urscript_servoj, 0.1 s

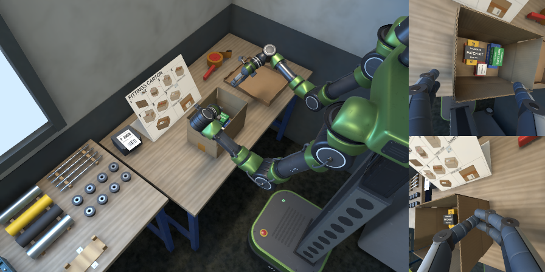R joints 16 20 84 73 -90 82, 666 -195 220, 42 45 -79, 0 -87 -50, 0, tips 0 -3 144, 12 5 146, -12 5 146. L joints 3 18 100 61 -99 106, 594 104 249, 17 -34 -93, 0 -94 34, 126, tips 0 75 146, 12 -74 147, -12 -74 146. Torso joints 690. Base. Camera 112 839 1368, 34 -47 -82, -81 -59 1
servoj([0.2716, 0.3578, 1.4601, 1.2785, -1.5743, 1.4338]) # right
rq_move(255) # right
set_thumb([0.000, -0.003, 0.144]) # right
set_index([0.012, 0.005, 0.146]) # right
set_middle([-0.012, 0.005, 0.146]) # right
servoj([0.0522, 0.3153, 1.7398, 1.0696, -1.7205, 1.8550]) # left
rq_move(0) # left
set_thumb([0.000, 0.075, 0.146]) # left
set_index([0.012, -0.074, 0.147]) # left
set_middle([-0.012, -0.074, 0.146]) # left
set_torso([0.690])
set_base([0.000, 0.000, 0.0000])

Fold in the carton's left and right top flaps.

servoj([0.2105, 0.3294, 1.4174, 1.2660, -1.4884, 1.3869]) # right
set_index([0.012, 0.004, 0.146]) # right
set_middle([-0.012, 0.004, 0.146]) # right
servoj([0.0041, 0.2895, 1.6827, 1.0432, -1.6408, 1.8030]) # left
set_base([0.000, 0.000, 0.0002])
